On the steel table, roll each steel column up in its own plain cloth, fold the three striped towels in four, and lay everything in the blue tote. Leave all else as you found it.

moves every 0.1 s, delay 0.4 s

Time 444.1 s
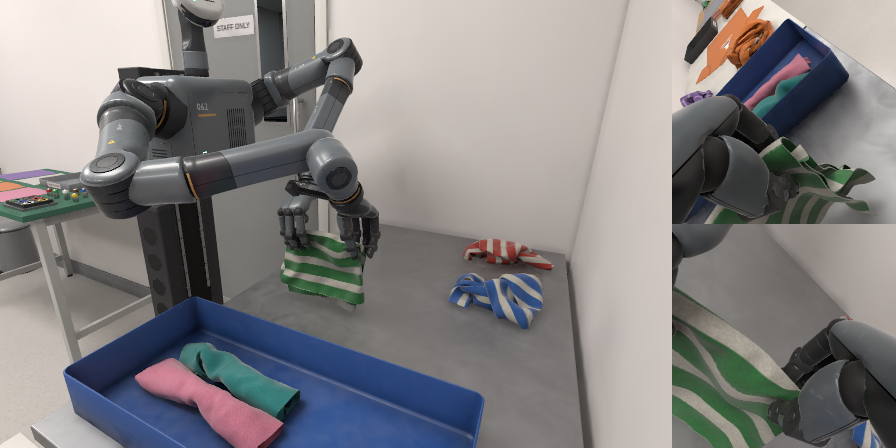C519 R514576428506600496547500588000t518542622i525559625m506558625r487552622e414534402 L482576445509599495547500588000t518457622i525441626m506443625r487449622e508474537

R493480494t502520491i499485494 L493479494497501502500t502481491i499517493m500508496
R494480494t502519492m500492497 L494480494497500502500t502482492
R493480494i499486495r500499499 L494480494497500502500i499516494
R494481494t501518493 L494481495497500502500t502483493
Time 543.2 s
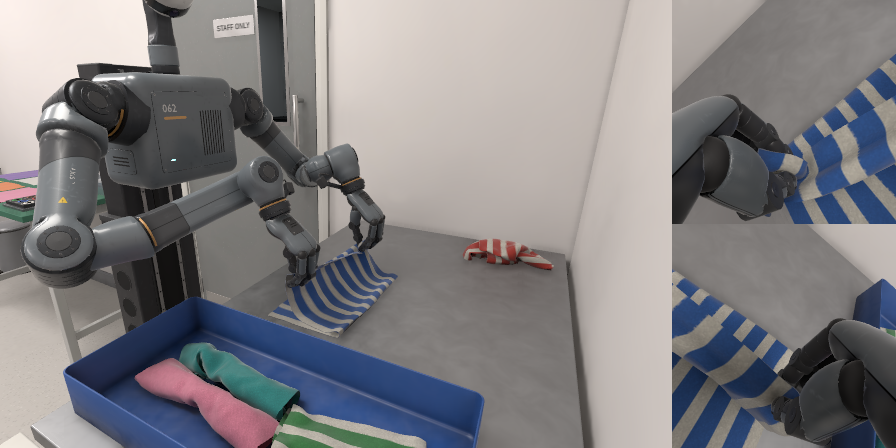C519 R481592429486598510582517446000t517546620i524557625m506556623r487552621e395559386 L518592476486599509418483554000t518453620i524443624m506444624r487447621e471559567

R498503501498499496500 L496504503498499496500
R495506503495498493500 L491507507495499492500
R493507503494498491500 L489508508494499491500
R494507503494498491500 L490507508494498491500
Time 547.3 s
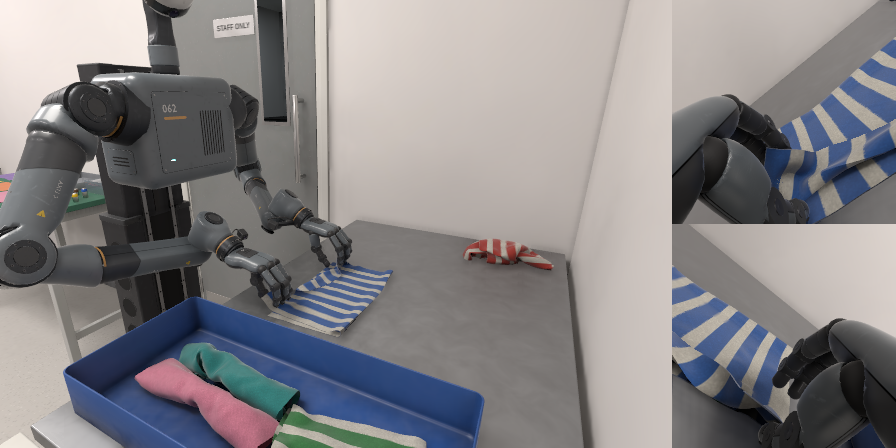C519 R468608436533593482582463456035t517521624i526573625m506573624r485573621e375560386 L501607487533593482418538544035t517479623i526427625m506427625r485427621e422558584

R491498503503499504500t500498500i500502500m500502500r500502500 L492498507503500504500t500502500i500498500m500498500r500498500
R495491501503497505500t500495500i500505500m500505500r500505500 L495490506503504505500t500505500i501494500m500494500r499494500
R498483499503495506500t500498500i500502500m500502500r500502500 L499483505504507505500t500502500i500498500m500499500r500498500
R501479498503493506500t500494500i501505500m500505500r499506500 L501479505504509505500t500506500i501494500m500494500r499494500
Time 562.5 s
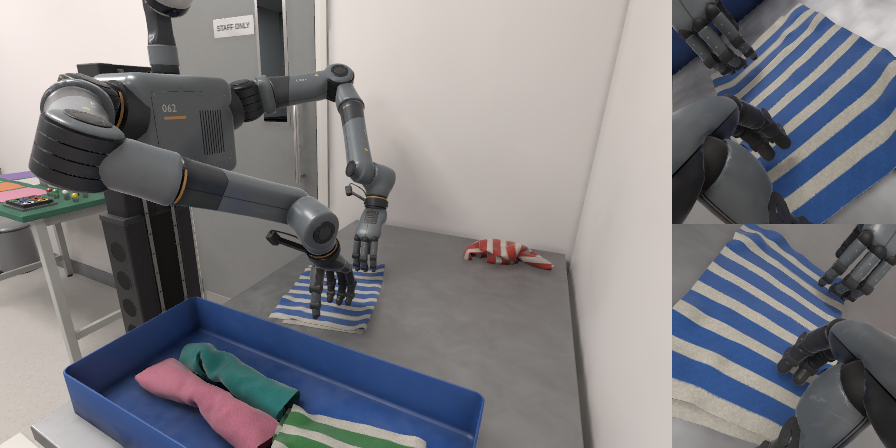C519 R498604423494599486543515589068t517504624i527588625m506589625r484589621e421516372 L523603484505599514531485594068t517496624i527411625m506411625r484411621e504489555

R478499510506490499500t500503500i500495500m500496500r500496500e489501495 L463498505494503503500i500504500m500505500r500505500
R480499509506490499500t500503500i500495500m500495500r500496500e491500496 L467499505494503503500t500497500i500504500m500505500r500505500
R481500509506490499500m500495500 L471500505495503502500t500497500i500505500m500504500
R483502509503494499500t500502500m500500501 L476502505t500497500m500503500
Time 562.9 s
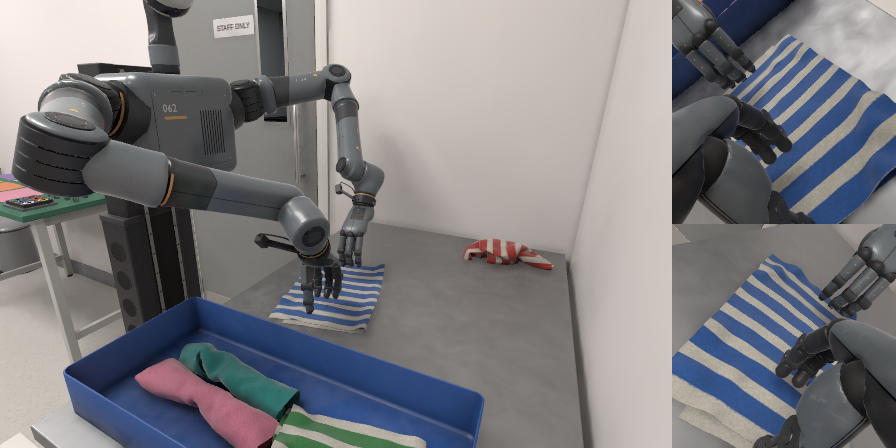C519 R490603427499600495527505596055t517513624i527583625m506586624r484582621e416517369 L510602485503600505536494593059t517491624i527415625m506416625r484417621e501488563

R484503508501498500500t500509499i500495500m500499500 L479504504499500501500t500497500e500496498
R486506507t500501500i500499500 L482506503t500499500
R487509507t500498500i500501500m500497500 L484508504t500493499i500505499m500503499e502501496
R487510508 L487510504t500498500i500501500m500500499e502504498
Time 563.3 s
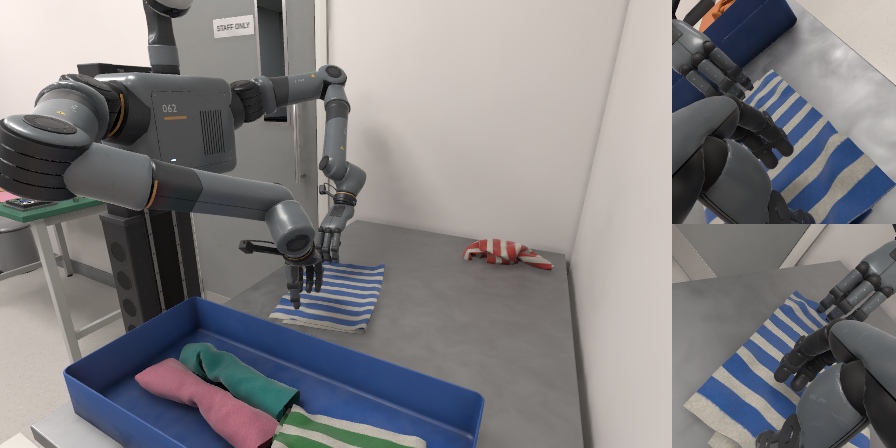C519 R482603431501600502514498599047t517516624i526578625m506580624r485578621e412518367 L497602487500600498540502592050t517488624i526421625m506421625r485422621e498489568

R489510507 L488511505m500499500e502505499
R493506504 L493507503
R497502501 Li500499500
hold
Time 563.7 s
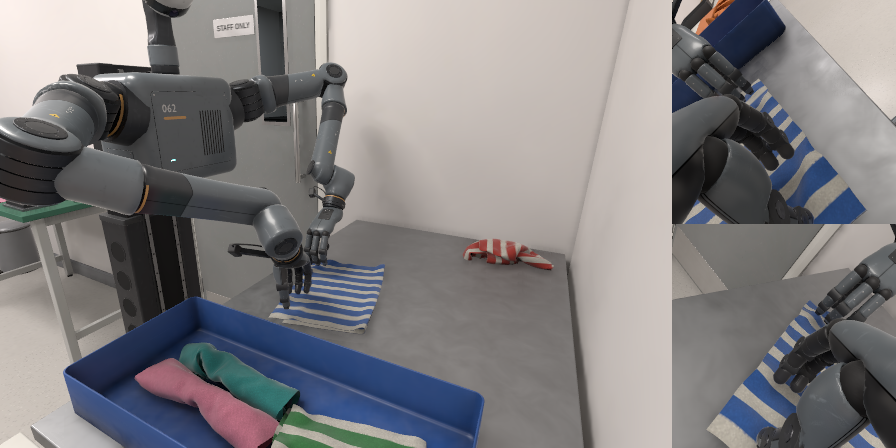C519 R477606434501600502514498599044t517517623i526577625m506579625r485578621e410518367 L491604488499600498540502592044t517484624i526424624m506423624r485422621e498488566

hold
R498502501 L497502501
R497504501 L493504502
R496505501 L493505502
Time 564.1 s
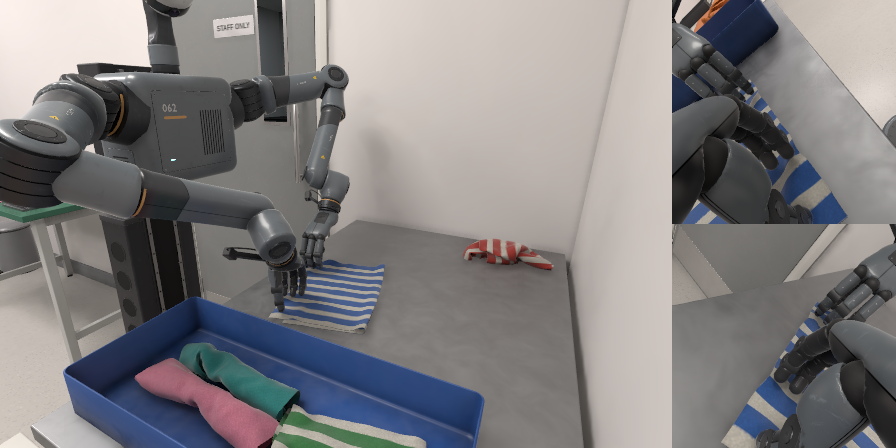C519 R474608435500600502514498599045t517516623i526578625m506578625r485578621e409519367 L488607489499600498539502592046t517485624i526422625m506422624r485422621e499489566

R497505501 L495505501
R499505501 L498505500
R500505500 L500505500e499508503
R500505500 L500505500e499507503
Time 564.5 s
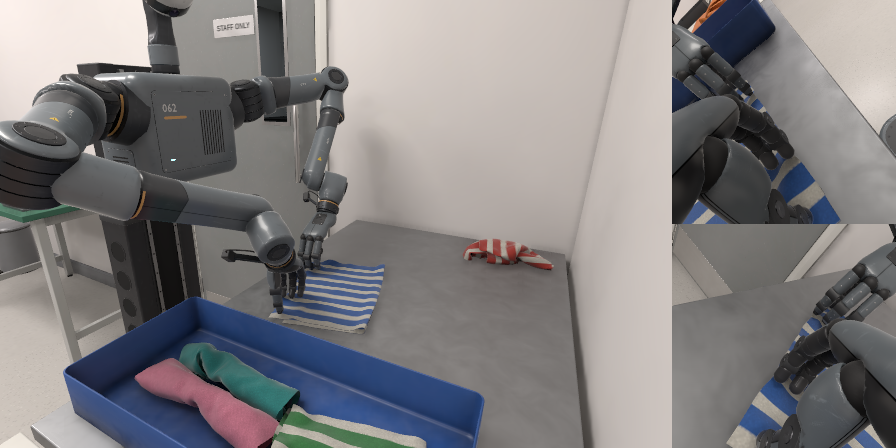C519 R473609436500600502514498599045t517516623i526578625m506578625r485578621e408520367 L486608490499600498540502592046t517485624i526422625m506422624r485422621e498492568

R500505500 L500505500e499508503
Le499505503
R500505499
hold
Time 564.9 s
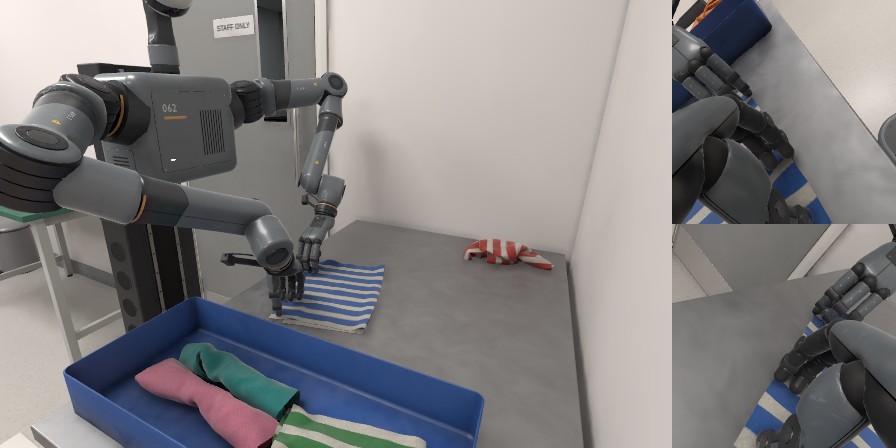C519 R473611436500600502514498599045t517516623i526578625m506578625r485578621e409521367 L485610490499600498540502592046t517485624i526422625m506422624r485422621e498495570

hold
Rt500502501i500498500m500498500r500498500 L500503500t500498500i500502500m500502500r500502500
R500505500t500507500i500496500r501494500 L500503499t500492499i500504500r501506500
R500505501t501516498i499491499m500495499 L500503498t501483497i499509499m500504499
Rt502525494i499487497m500493498r500495500 Lt502475494i499513497m500507498r500505500
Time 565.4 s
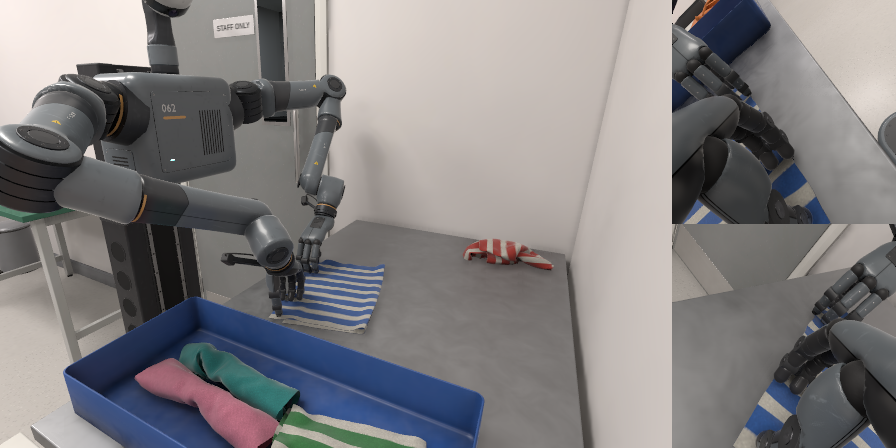C519 R473611436501600502514498599046t517516623i526578625m506578625r485578621e409521367 L485610490500600498540502592046t517485624i526422625m506422624r485422621e498496570

R500505501t502523494i499488497m500492498r500496500 L500503498t502478495i499512498m500508499r500504500
R500504501t501515496i499490498m500493499r500495500 L500502498t501486496i499510498m500507499r500505500
R500503500t500507499i499492499m500494500r501494500 L500501499t501492499i499508499m500507500r500505500
R500502501t500504500i500495500m500494500r501494500 L500501499i500506499m500506499r501506500
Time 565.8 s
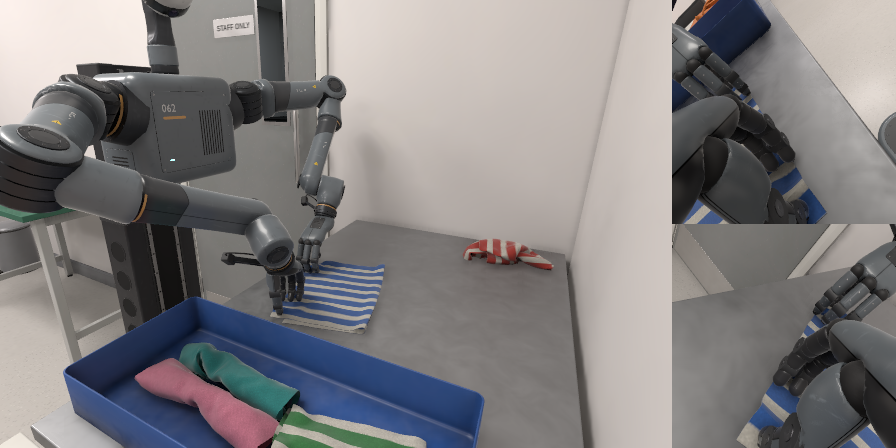C519 R473611436501600501514499599026t517528622i526570624m506573624r485573621e409521367 L485611489500600498540502592025t517470621i526430624m506426624r485428621e498497570

Rt500504500i500495500m500494500r500495500 L500500498t500497500m500506500r500505500
R500502500t500504500i500496500m500494500r500495500 Lt500498500i500503500r500505500
R500502501t500501500r500496500 L500501498t500500501r500504500
Rt500500501m500496500r500495500 Lt500499500i500503500m500503500r500504500
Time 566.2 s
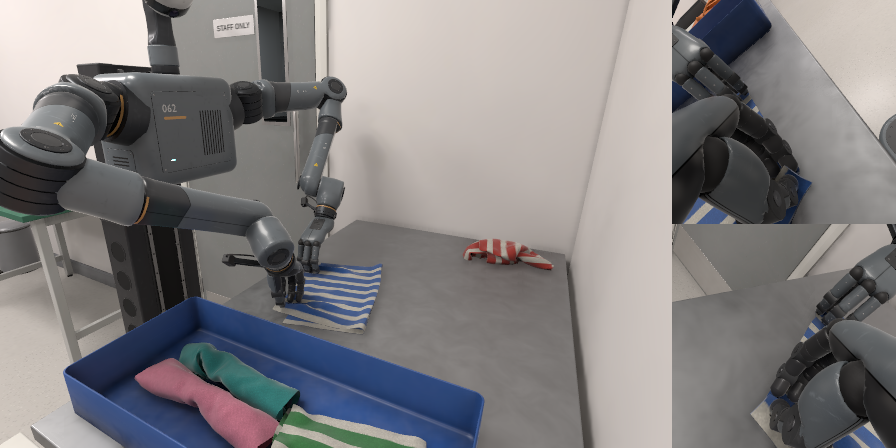C519 R473612437501600502514497599003t518543618i525560622m506566623r486566621e409522367 L485611488499600498540502592004t518457619i525440622m506433623r486434621e498498570

R500502501t500498501i500499500r500496500 L500501499r500503500
Rt500499501i500499500 L500501498t500496499i500504499m500503500r500503500
R501503501t500504499i500496499m500497500r500497500 L500501498t501491497i500506498m500505499
Rt501506498i500495499m500497500 L500501498t501490496i499507498r500502500
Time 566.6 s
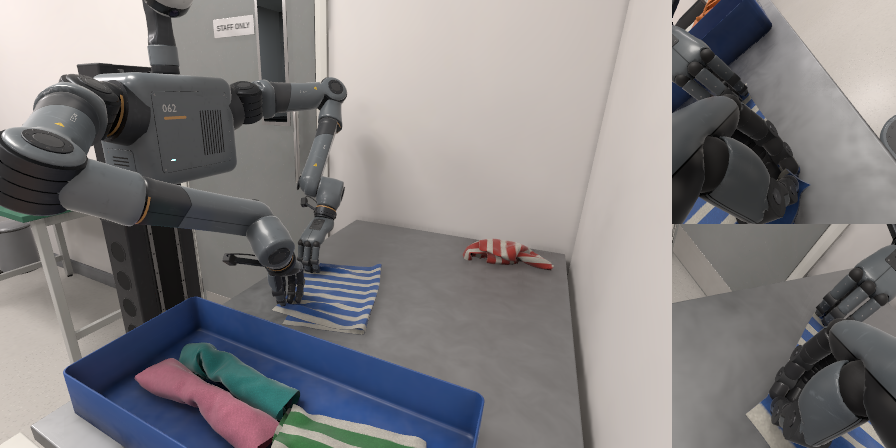C519 R473612438501600502514497599000t518545619i524557622m506561623r486561621e410522368 L485611488499600498540502592002t518458620i525442623m506437623r486438621e498498570

R500502501t501509497i499493498m500496499 Lt502489496i499508498m500505499
R500503501t501509497m500496499r500499500 L500501498t502488495r500502500
R500503501i499493498r500498500 Li499509497m500505498
R500502501t502509497i499492498m500497500 L500501498t502487495m500506498r500502500
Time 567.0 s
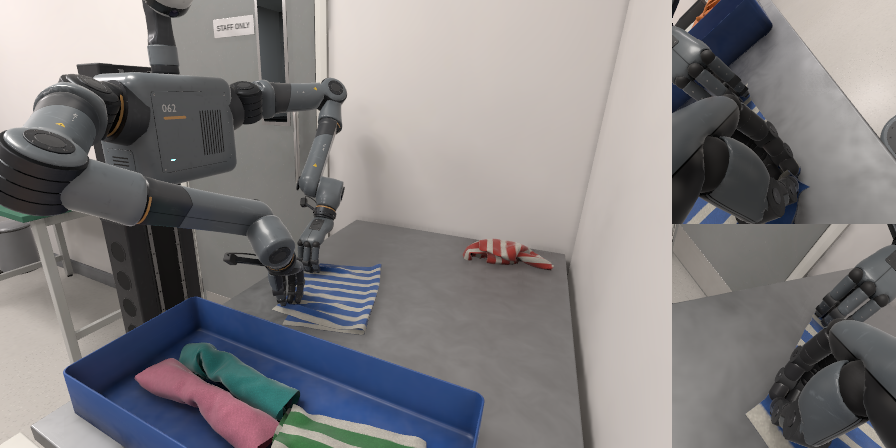C519 R473612439501600502514498599000t518545619i524555622m506558623r487557621e410522368 L485611487499600498540502592000t517457620i524443623m506439623r486442621e498499570

R500503502t502509496r500498500
Rt502510496i499491497m500497499r500498500 L500501499i499509497
R500503501t502511496m500497499r500498500 Lt502486495i499510497m500506498r500501500
R500503500
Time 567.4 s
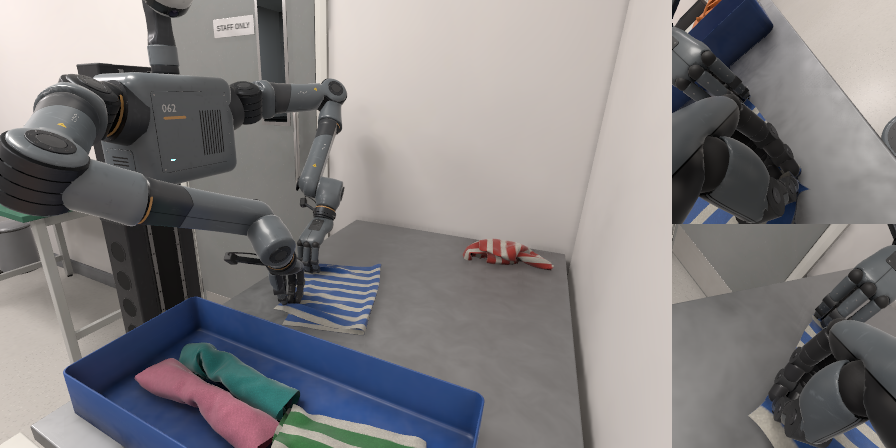C519 R474612439501600502514498599000t517547619i524555623m506555622r487555621e410522368 L485611486499600498539502592000t517458620i524443623m506440624r487444621e498499570

Rm500497499r500499500 Li499510496r500501500
Rt503512495i499490496r500499500 L501502500t502485494i499511496m500507498r500502500
Lm500507497
Rm500497499r500499500
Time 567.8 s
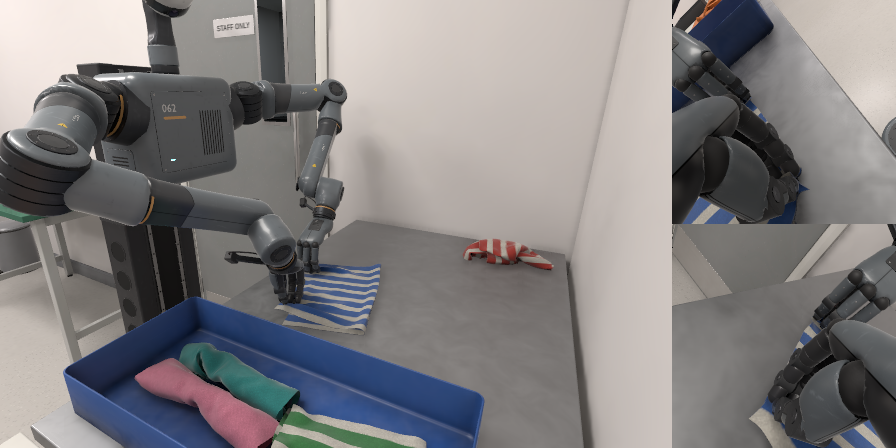C519 R474612440501600502514498599000t517546620i524554623m506553622r487553621e411522368 L485611486499600498540502592000t517457621i524443624m506440624r487445621e498500570

Lt502484493i499512495m500507497
hold
R500502499 L501501500
R500498499 L501497500
R501493500 L501492500
R502488500m500497499 L501488500
R502484499 L502485499
R504481499i499489496 L504482499
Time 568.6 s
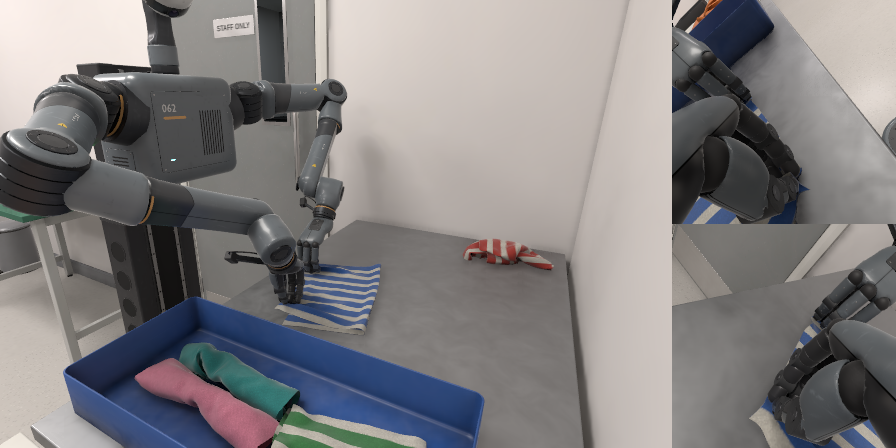C519 R474611440500600502514498599000t517547620i524555624m506553623r487551621e410522368 L485610486499600498539502592000t517457621i524443624m506441625r487447621e498499570

R506480498t500492504i500501501m500501502r500498500e502487498 L507479498e494487506
R509477498t500495504i500498501m500498502r500496500 L509476497
R510476498i500497501m500498501r500501500 L509476498
R506484499t500498501i500497500m500499500r500502500 L506484498
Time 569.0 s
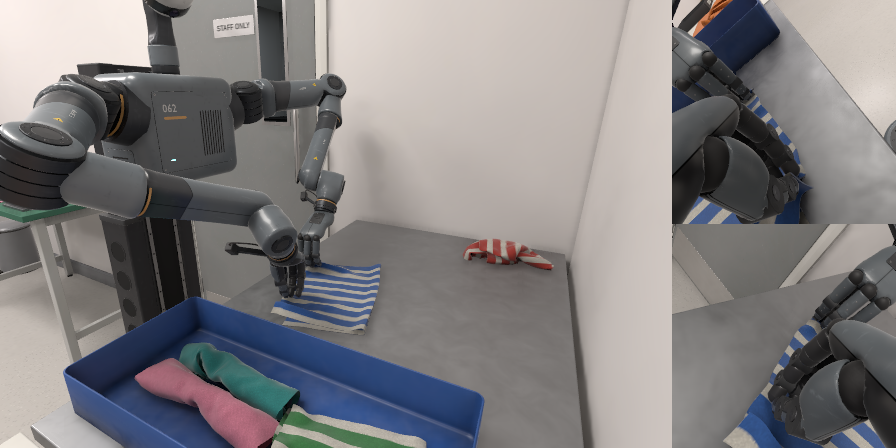C519 R475606439501600502514498599000t517547620i524555624m506553623r487551621e410520367 L486605486499600498539502592000t517457621i524443624m506441625r487447621e497495571

Rt501509497i499493498m500496498
R500500499t500503499i500497499m500499499
Rt500504499m500498499
hold
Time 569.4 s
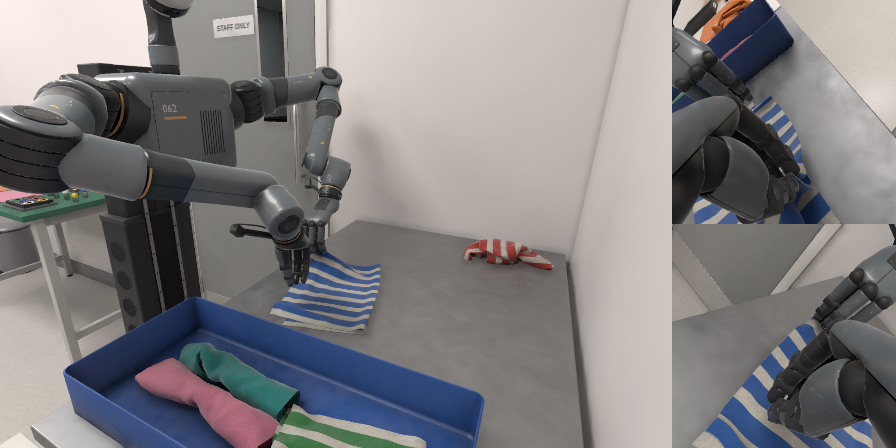C519 R478596439501600502514498599000t517542624i524554625m506552625r487551621e411514366 L489595485499600498539502592000t517457621i524443624m506441625r487447621e494489574

hold
Rm500499500
Rt501503499
R500500500
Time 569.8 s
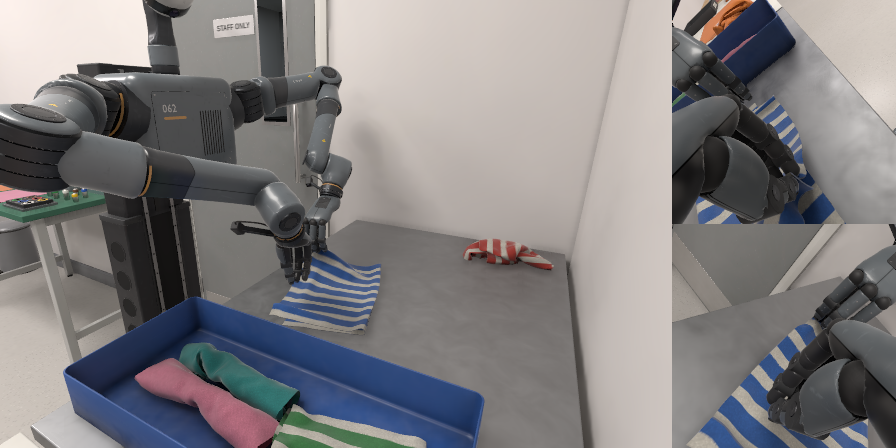C519 R479596438500600502514498599000t517542624i524554625m506551625r487552621e411514366 L490595485499600498539502592000t517457621i524443624m506441625r487447621e494489574

hold
Rm500499499
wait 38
Lm500507497
hold
hold
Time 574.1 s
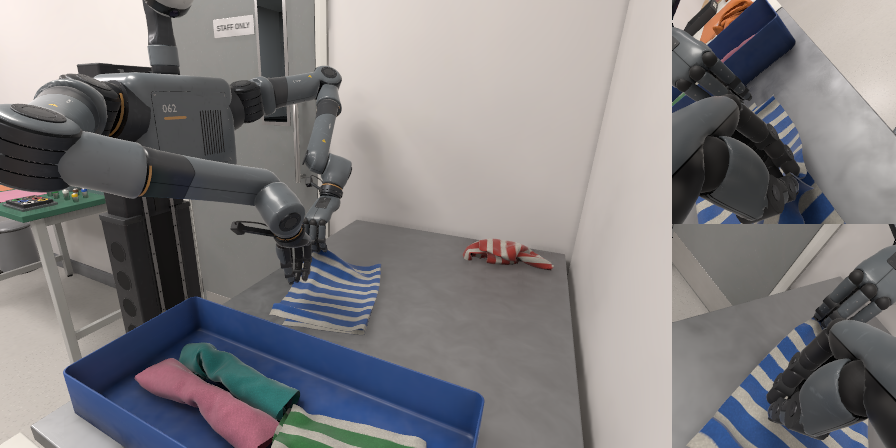C519 R479596438500600502514498599000t517542624i524554625m506551625r487552621e411514366 L489595485499600498539502592000t517457621i524443624m506441624r487447621e494489574

hold
Lr500501500
hold
hold
hold
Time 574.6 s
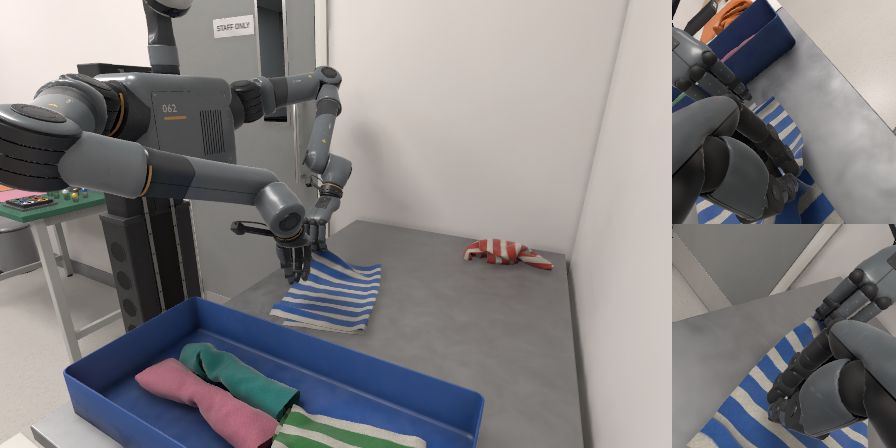C519 R479596438500600502514498599000t517542624i524554625m506551625r487552621e411514366 L489595485499600498539502592000t517457621i524443624m506443624r487448621e494489574

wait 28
R499502499500501500500 L499502500
R497504498t500502499i500498499 L499504500
R496505498501502500500t500496500i500503499m500505500r500505500 L498505499
R497505498501502500500t500497500i500501499m500503500r500503500 L498505499
R497505497500502500500t500492500i501506500m500508500r499508500 L498505500
R497505497500502499500t500496500i500502500m500503500r500503500 L498504500
R497505498500502499500t500492500i501507500m500507500r499507500 L499504500
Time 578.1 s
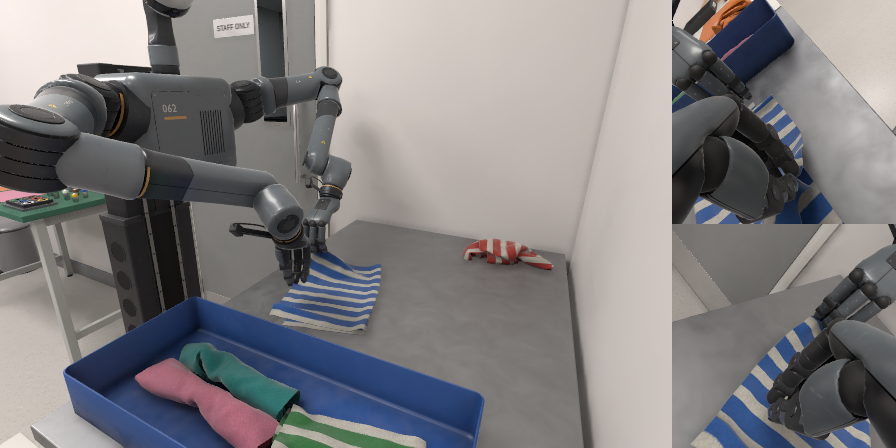C519 R478597438500600503516497599000t517542623i524554625m506552624r487553621e410515366 L489596484499600498540502592000t517457621i524443624m506443624r487448621e495490573

R497505498501502500500t500497500i500502500m500502500r500502500 L498505500
R497505498501502500500t500493500i501507500m500507500r499507500 L498505500
R497505498500502500500t500498500i500503500m500502500r500502500 L499505500
R497505498500502500500t500493500i501507500m500507500r499507500 L499505500
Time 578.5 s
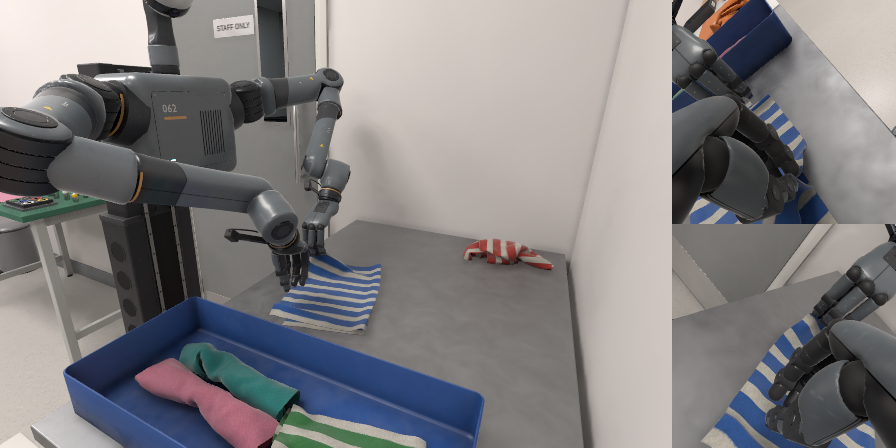C519 R476599437501600503519497598005t517536623i524558624m506558624r486558621e408515366 L488598484499600498539502592000t517457621i524443624m506443624r487448621e495491572

R497506498501502500500t500498500i500502500m500502500r500502500 L498505500
R497506498501502500500t500493500i501507500m500507500r499507500 L498505499
R497506497500502500500t500490500i501510500m500510500r499510500 L499505499
R497508498
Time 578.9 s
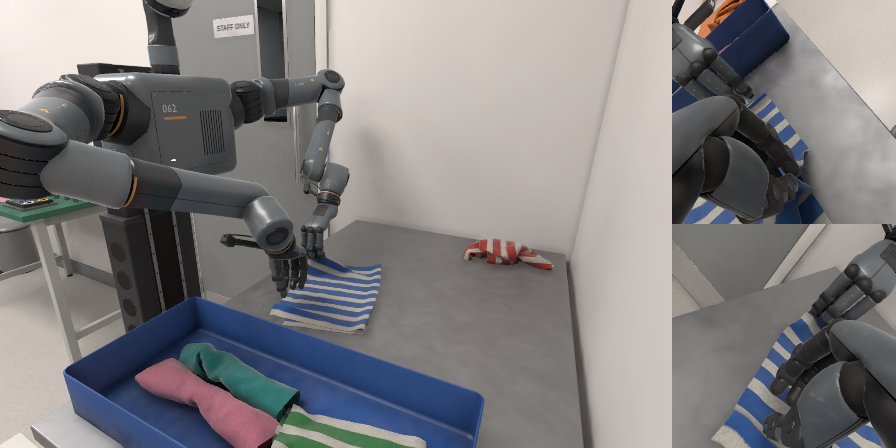C519 R475601436501600504521496598017t517530623i525564624m506563624r486564621e407516365 L488600484499600498540502592000t517457621i524443624m506443624r487448621e496492572

R498511500
R499513500
R498513500
R498513499
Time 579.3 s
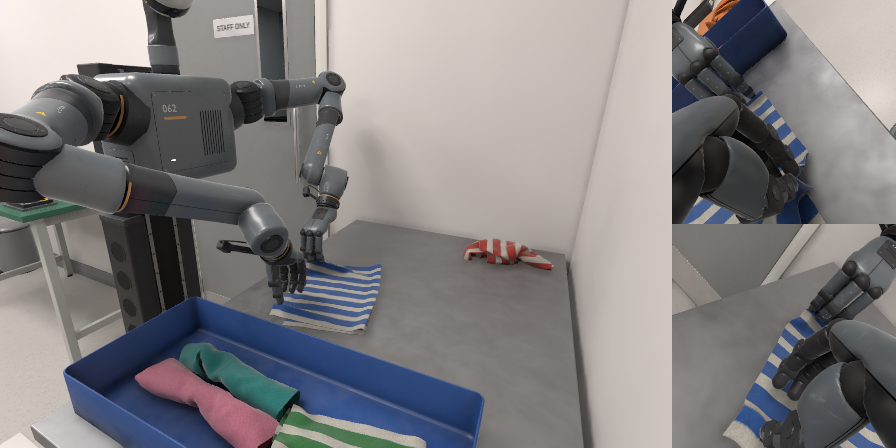C519 R474604435501600504524495597034t517522623i526573624m506573624r485573621e405517365 L487603484499600498539502592000t517457621i524443624m506443624r487448621e497493571

R499512499 L499500500
R499508500
hold
hold
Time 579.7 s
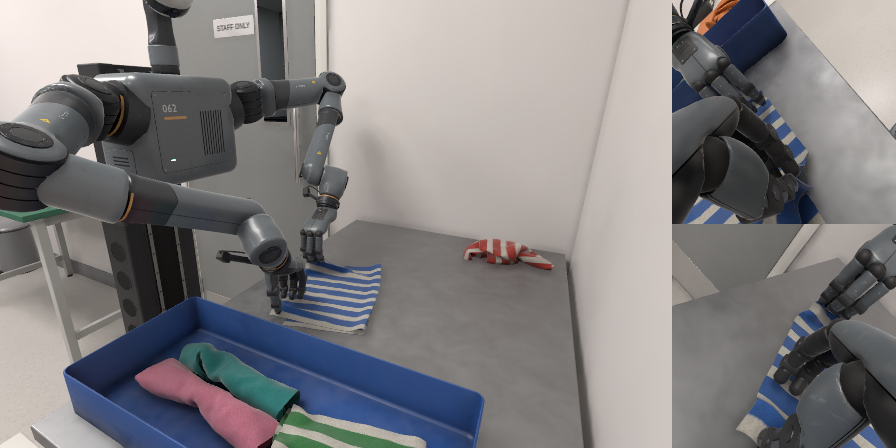C519 R473610435501600504524496597042t516518623i526576624m506576624r485576621e405521366 L487603484499600498539502592000t517457621i524443624m506443624r487448621e497494571

hold
hold
Rt500502500i500498500m500498500r500498500
R500505500t501507500i500497500r501494500
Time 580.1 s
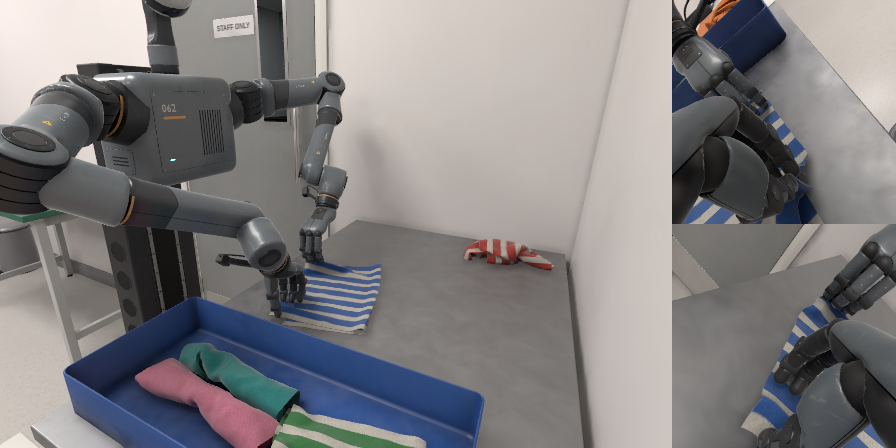C519 R473611435502600503524496597042t516518623i526576624m506576624r485576621e405521366 L487602484500600498540502592000t517457621i524443624m506443624r487448621e497494571

R500505501t501516498i499492499m500496499
R500504502t502525495i499488498m500494499
Rt502525494i499489498m500494498r500497500
R500503502t502518495i499491498m500493499r500496500
R500501501t501507498i500494499m500494500r500495500
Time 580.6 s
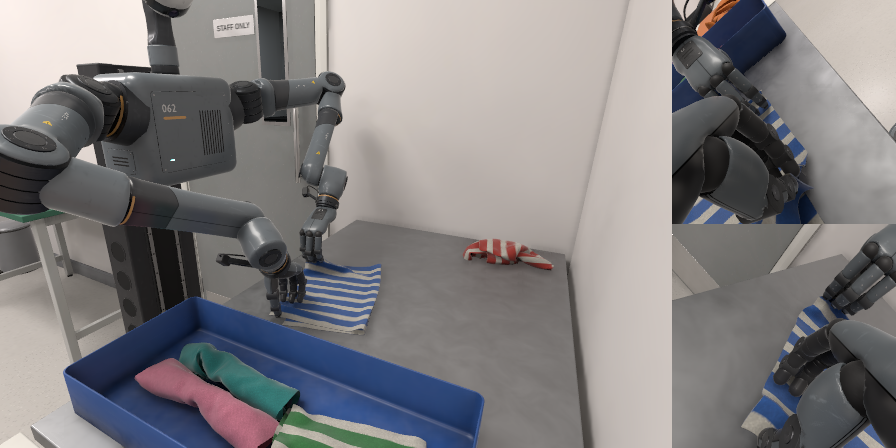C519 R473611434501600503524497597040t517518623i526575624m506575624r485574621e405521366 L487603484499600498540502592000t517457621i524443624m506443624r487448621e497494571

Rt500503500i500495500m500495500r500495500
R500500501m500496500r500495500
Rt500501501m500497500r500495500
R500501501t500500501r500496500
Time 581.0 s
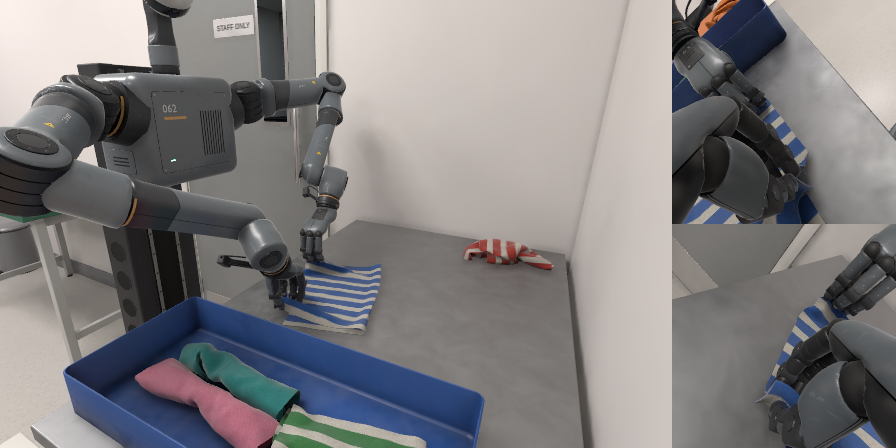C519 R473612435501600504524496597006t519542618i525562622m506568623r485569621e406522366 L487603484499600498539502592000t517457621i524443624m506443624r487448621e497494571

R500501501t500501500i500496499m500497500r500496500
R500501501
R500501501t500504499i500496499m500497500
R500502501t501510497i499493498m500496499r500499500
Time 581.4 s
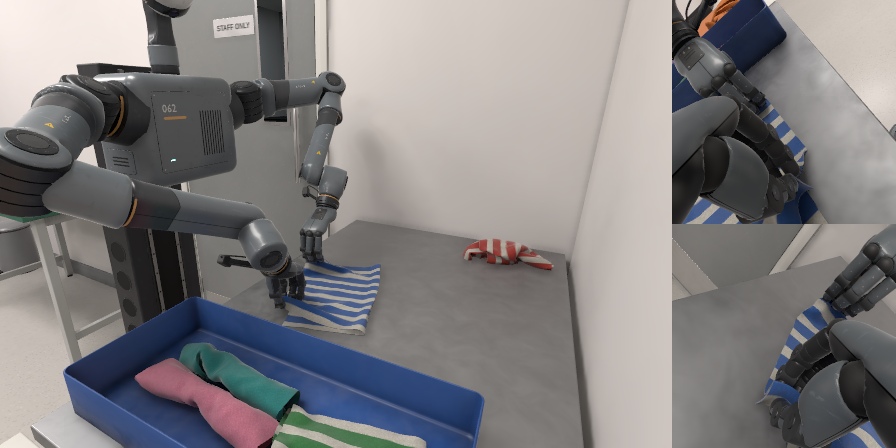C519 R473612436501600504524496597002t518543619i525560623m506562623r486562621e406522366 L487603484499600498539502592000t517457621i524443624m506443624r487448621e497494571

R500502501t501511496i499492498r500499500
R500502501t501511496m500496499r500498500e502498500
R500502501t501511496m500495499e503497500
R500502501i499491497
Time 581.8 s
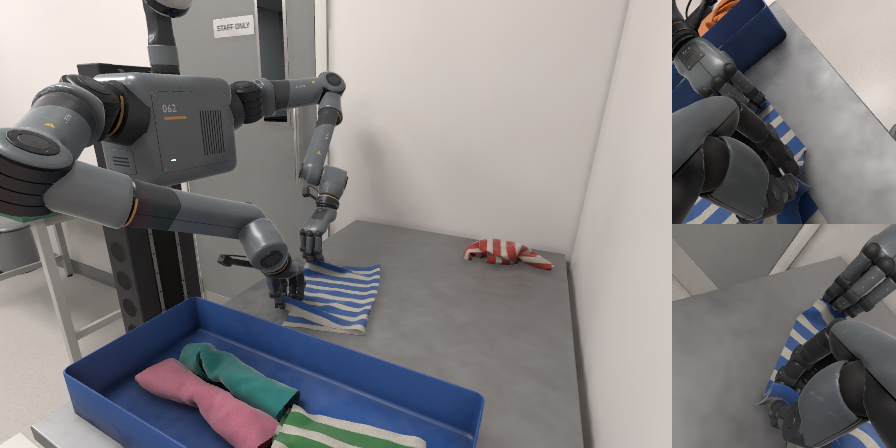C519 R473612436501600504524495597001t518542620i525559623m506560623r486559621e406522366 L487603484499600498539502592000t517457621i524443624m506443624r487448621e497494571

R500502501t502512495m500495498r500499500
R500502501i499490497m500495498r500498500
R500503501
hold
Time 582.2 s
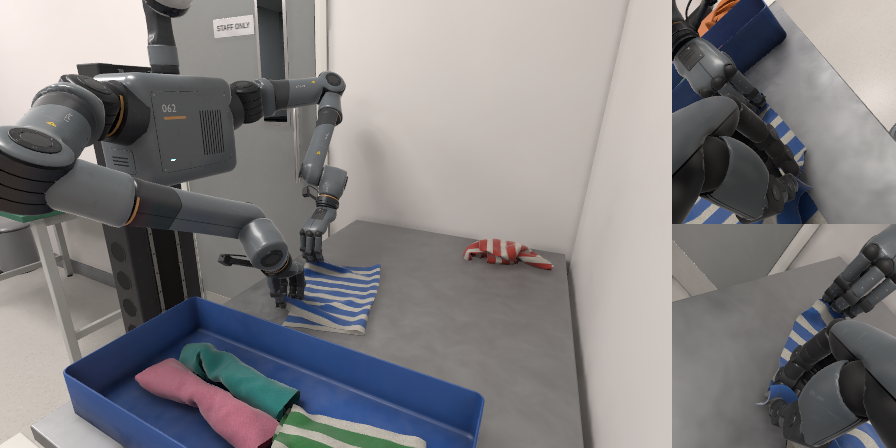C519 R474612437502600504524495597000t518543620i525559623m506559624r487557621e407521366 L487603484499600498540502592000t517457621i524443624m506443624r487448621e497494571

Rt502513495m500494498
hold
Ri499490496
hold
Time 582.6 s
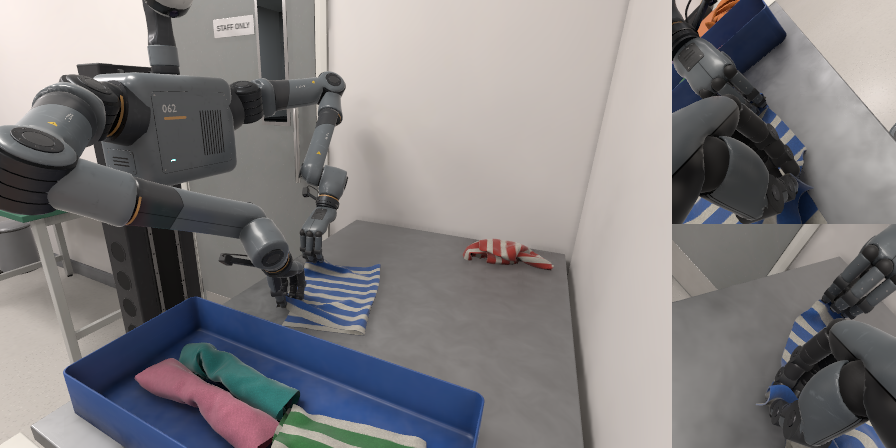C519 R474612437502600504524495597000t517543620i525558623m506558624r487555621e407521367 L487603484499600498539502592000t517457621i524443624m506443624r487448621e497494571

Rt502514495
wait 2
R501495499i499489496r500499500 L500499497
R504486499m500494498 L499497495
R507480499t502514494 L499495495
R508479498 L499493496
R509478498i499488496r500499500 L500491497
R510477498 L502489498
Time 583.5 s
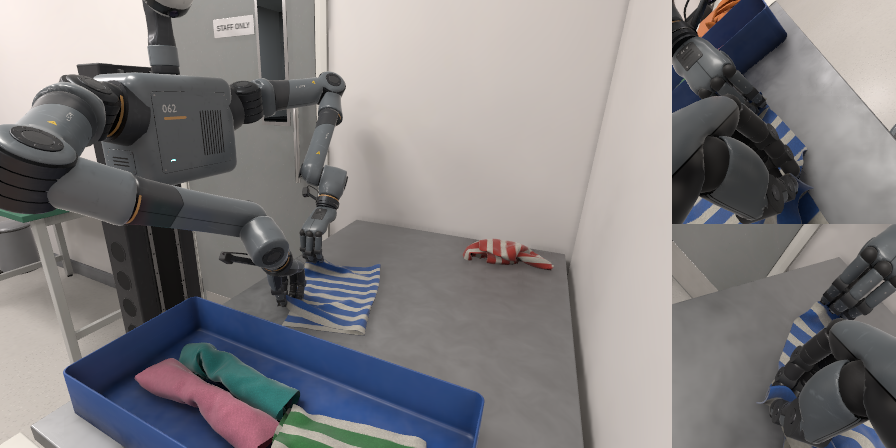C519 R474610437501600504524495597000t517544621i525559624m506559624r487555621e407521366 L487602483499600498539502592000t517457621i524443624m506443624r487448621e497494571

R512477497 L506486498
R514476497m500493498 L510481497
R516475496t502515494 L515477497
R518473496e510488502 L518473496
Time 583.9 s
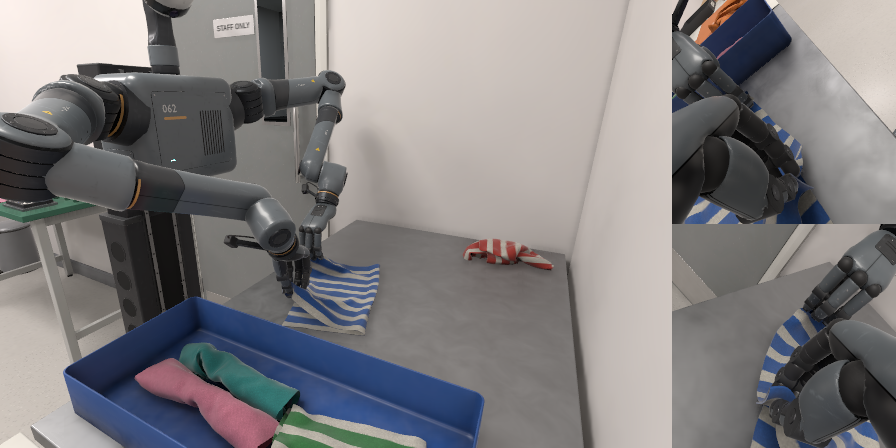C519 R478599436501600504524495597000t517543621i525558624m506558624r487554621e408516366 L487598482499600498539502592000t517457621i524443624m506443624r487448621e497492571

R519474496t502516493i499488495m500493497r500499500 L521472495
R521476496 L522473495
R523477496i499487496 L524475495e498492500
R525478495 L525477495e500492497
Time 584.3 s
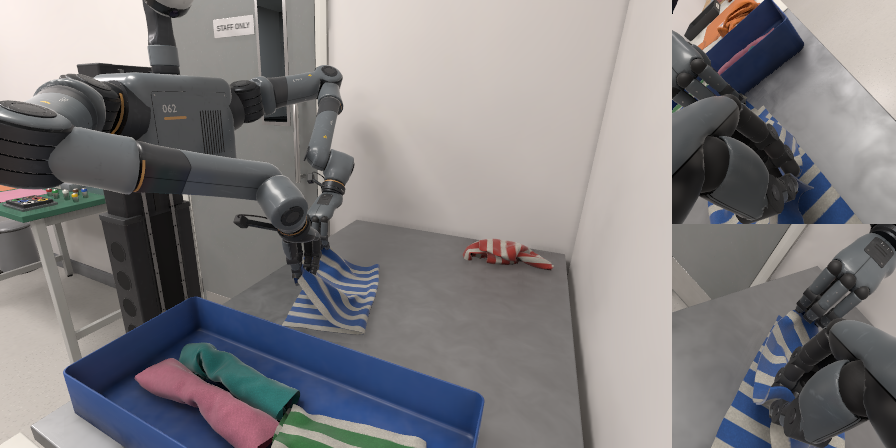C519 R484590435502600504524495597000t517543621i525558624m506558625r487553621e409513366 L492590481500600498539502592000t517457621i524443624m506443624r487448621e495489572

R527479494 L527479494
R528480494i499487495r500499500 L529480493
R529482494t502517493m500493497 L529483493
R529485494 L529485494
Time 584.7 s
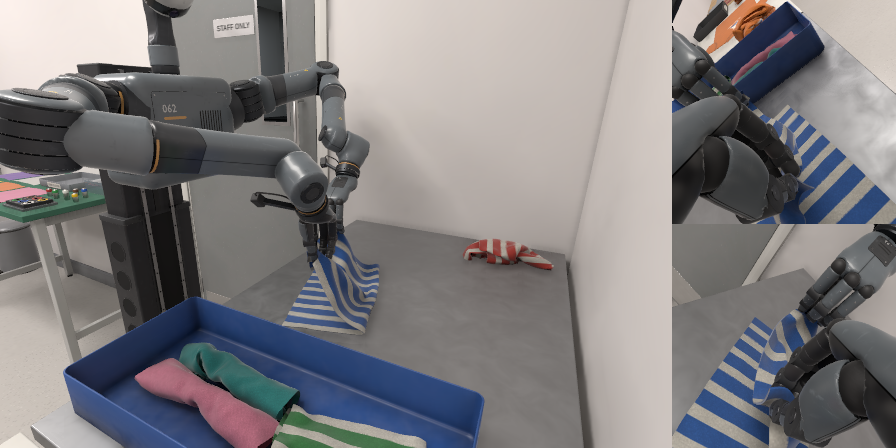C519 R494579433501600505524495597000t517543621i524558624m506557625r487553621e414510367 L502579479500600498539502592000t517457621i524443624m506443624r487448621e493485573

R528488494e520497512 L528488494
R527489495e519495512 L527490494
R526490495 L526491494e507500488
R525492495 L525492495
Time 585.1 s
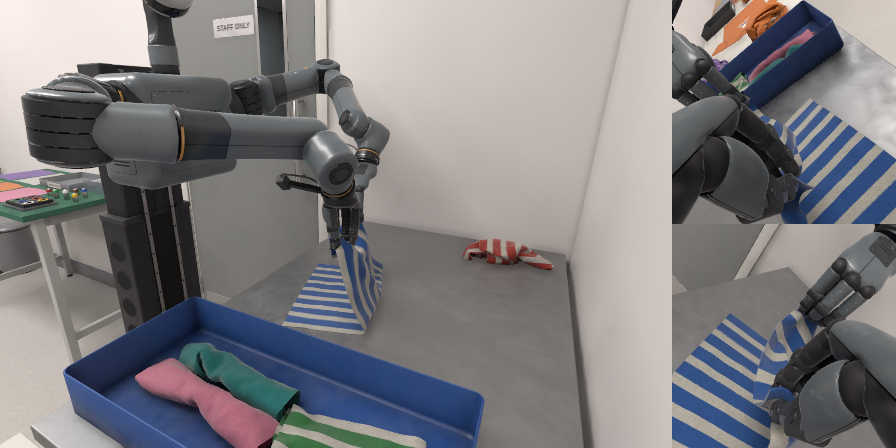C519 R506571431501600505524495597000t517543622i524557625m506557625r487552621e422508371 L514570476499600498540502592000t517457621i524443624m506443624r487448621e494484571

R524494495 L524493495
R523497495 L522497495
R523499495 L522500495
R522502495 L522503495
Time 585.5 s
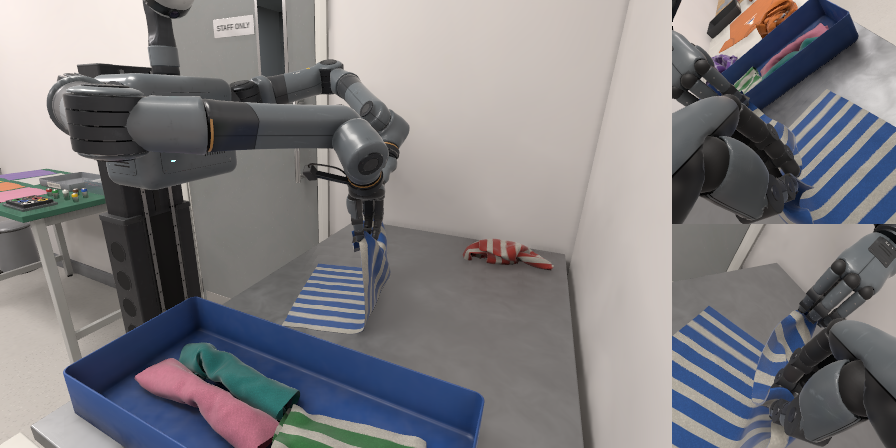C519 R518566428501600505524495597000t517543622i524558625m506557625r487552621e430507377 L526566474499600498540502592000t517457621i524443624m506443624r487448621e498484566

R521506496 L521506495
R519508496 L519508496
R515508497 L515508497e506505488
R509506498 L509507498e504502491
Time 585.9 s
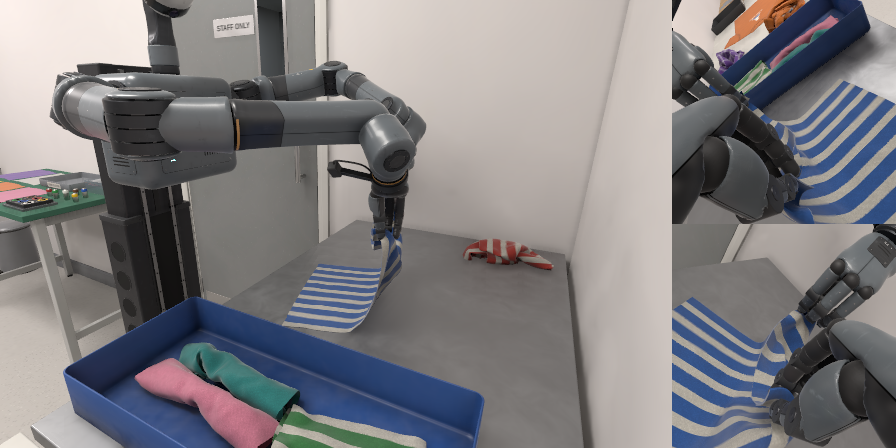C519 R528566426501600505524495597000t517543622i524558625m506557625r487552621e438508384 L536565472499600498540502592000t517457621i524443624m506443624r487448621e501486561

R498504500 L498504500
R487503502 L487503503
R478503504 L477502505
R472504506e478498474 L473503506
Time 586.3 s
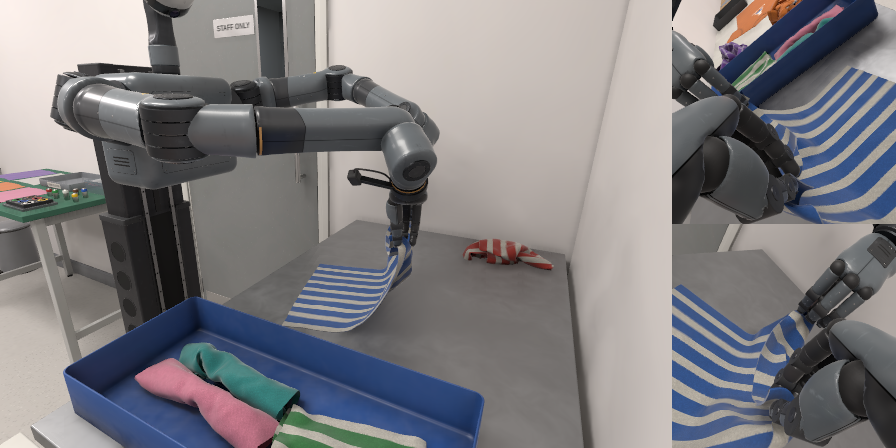C519 R536569425501600505524495597000t517543622i524558625m506557625r487552621e445510393 L544569470499600498540502592000t517457621i524443624m506443624r487448621e504489556

R471505506 L472504506
R473506505 L473506506
R474508505 L474508506e493494511
R473510506 L474510506
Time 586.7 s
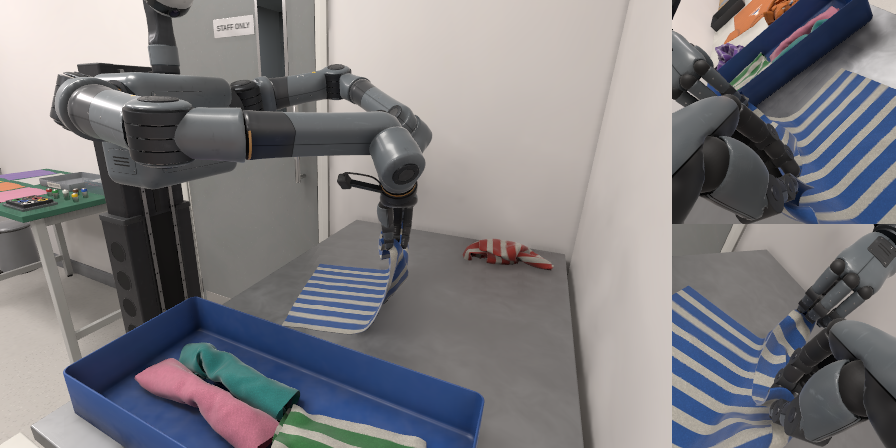C519 R530571426502600504524495597000t517543622i524558625m506557625r487552621e442511388 L538570471499600498539502592000t517457621i524443624m506443624r487448621e503488558

R473511506 L473510506
R474512505 L473512506
R475515505e485499490 L475515506
R476518505e487501492 L476518506
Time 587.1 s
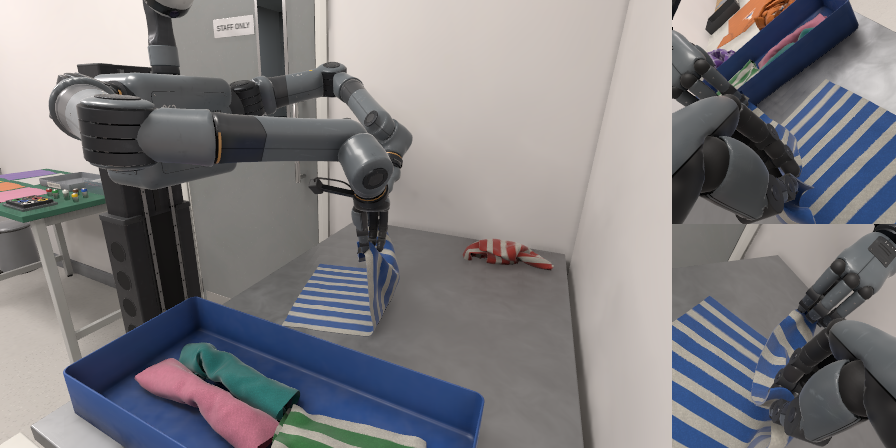C519 R516574429502600504525495597000t517543622i524558625m506557625r487552621e430511377 L525574474500600498539502592000t517457621i524443624m506443624r487448621e499486565

R477521505 L477521505
R477523505 L477523504
R479523504 L479524504
R481522504 L481523504
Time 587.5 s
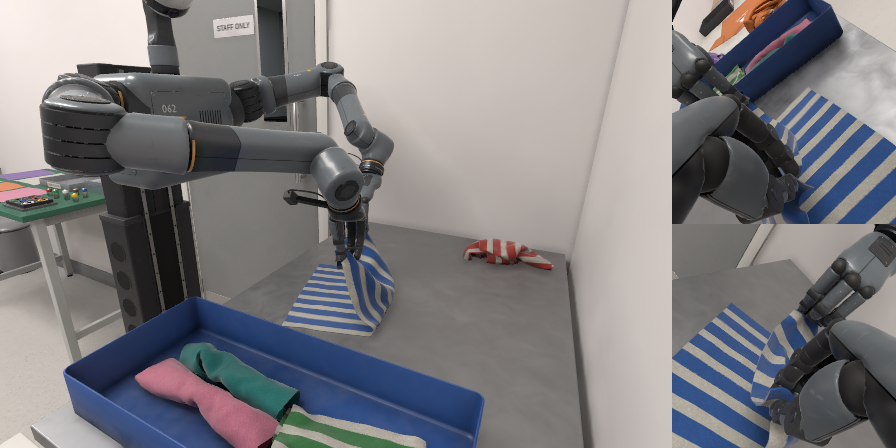C519 R505581431502600504525495597000t517543622i524558625m506557625r487552621e423511372 L513580476500600498539502592000t517457621i524443624m506443624r487448621e497486568

R483521504 L483520504e503502496
R486518503 L484518504
R487517503 L486517503
R487516503 L487516503
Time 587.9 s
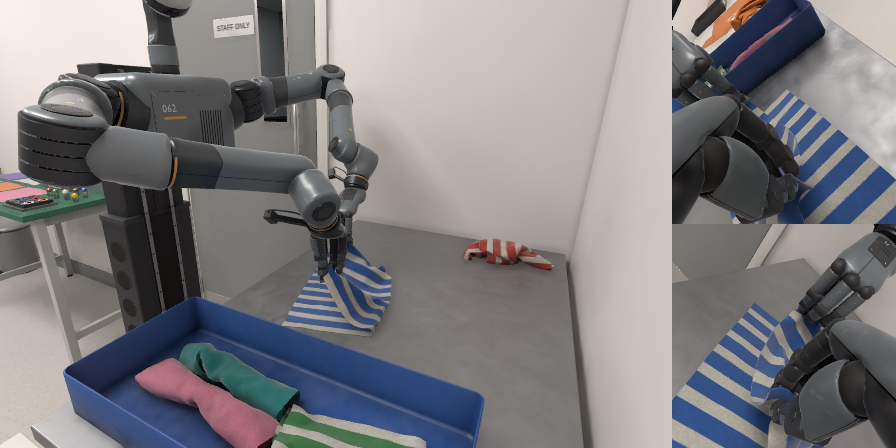C519 R496591433501600504525495597000t517543622i524558625m506557625r487552621e418515370 L504590478499600498540502592000t517457621i524443624m506443624r487448621e498489568

R489515502e496503499 L489515503
R491513501e499502500 L491514502
R495508502 L495508501
R498503501
